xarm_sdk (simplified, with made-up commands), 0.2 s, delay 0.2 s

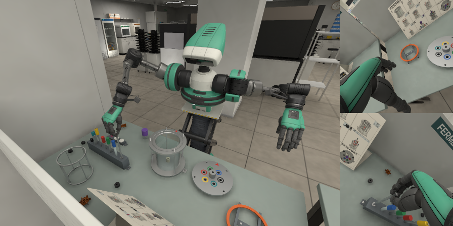R 607 -259 235, 1 0 -100, 100 -8 1, 0, tips 15 39 124, 24 55 125, 7 51 125, -10 40 64, -21 39 58. L 340 440 263, 0 0 -100, -100 0 0, 96, tips 15 12 123, 21 -106 124, 4 -106 125, -13 -107 122, -28 -104 102. Base. Camera 1018 256 703, -76 -40 -51, -46 89 -1
right.set_servo_cartesian([606.6, -259.3, 234.6, 179.4, 0.0, 85.4])
right.set_gripper_position(0)
right.move_thumb(15.2, 38.6, 123.9)
right.move_index(24.2, 54.8, 125.3)
right.move_middle(6.7, 50.5, 125.2)
right.move_ring(-9.9, 40.0, 64.5)
right.move_little(-21.1, 39.1, 58.1)
left.set_servo_cartesian([339.7, 440.3, 263.1, 179.9, -0.2, -90.1])
left.set_gripper_position(850)
left.move_thumb(15.1, 12.1, 123.1)
left.move_index(21.1, -105.7, 124.2)
left.move_middle(4.0, -106.3, 125.3)
left.move_ring(-12.5, -106.9, 121.6)
left.move_little(-28.2, -104.4, 102.2)
base.move(0.0, 0.0, 0.0)

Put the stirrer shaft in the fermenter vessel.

right.set_servo_cartesian([606.7, -259.2, 244.1, 179.4, 0.0, 85.4])
right.move_thumb(15.2, 42.4, 122.7)
right.move_index(23.2, 52.7, 124.3)
right.move_middle(6.6, 49.0, 124.7)
right.move_ring(-9.9, 41.0, 60.9)
right.move_little(-21.1, 40.1, 54.9)
left.set_servo_cartesian([339.6, 440.3, 263.2, 179.9, -0.2, -90.1])
left.move_thumb(15.0, 12.0, 123.1)
left.move_middle(4.0, -106.2, 125.3)
left.move_ring(-12.6, -106.9, 121.5)
base.move(0.0, -0.1, 0.0)
